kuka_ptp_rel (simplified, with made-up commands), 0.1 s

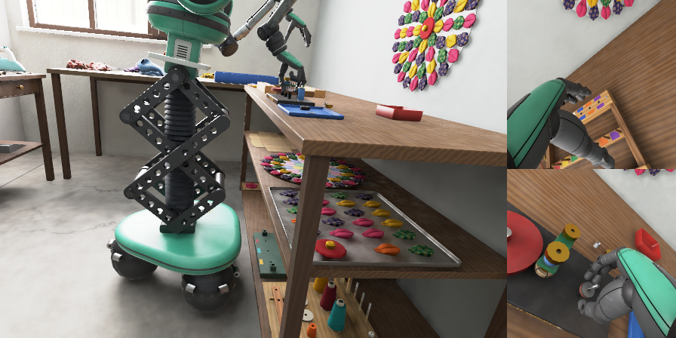R joints 113 22 -121 131 48 -77 120, 376 -5 855, 1 0 -100, 100 0 1, 31, tips 15 24 125, 23 70 125, 6 70 125, -10 40 66, -21 39 60. L joints 30 58 13 117 61 -99 16, 468 392 1051, 0 0 -100, -100 0 0, 96, tips 15 12 123, 21 -106 124, 4 -106 125, -13 -107 122, -28 -104 102. Torso joints 232. Base. Camera 119 -1169 916, 12 94 -31, 99 -10 9

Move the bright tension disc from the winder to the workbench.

R: GRIP(19.8)
R: SET_thumb({thumb_x 0.0, thumb_y 1.4, thumb_z 0.0})
R: SET_index({index_x 0.0, index_y -1.2, index_z 0.0})
R: SET_middle({middle_x 0.0, middle_y -1.5, middle_z 0.0})
